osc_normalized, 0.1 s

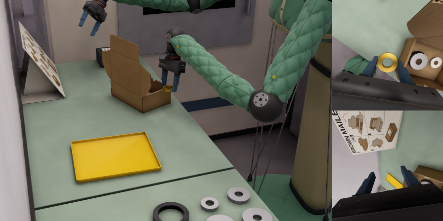R 957 -337 281, 45 57 -68, -60 -37 -71, 71. L 632 25 125, 14 10 -99, 58 -82 0, 53. Base. Camera 929 1638 875, -15 -87 -47, -99 17 1

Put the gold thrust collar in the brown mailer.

[0.000, 0.000, 0.000, 0.000, 0.000, 0.000, -0.30, 0.063, -0.138, -0.007, -0.006, 0.010, 0.026, 0.21, 0.000, 0.000, 0.000]
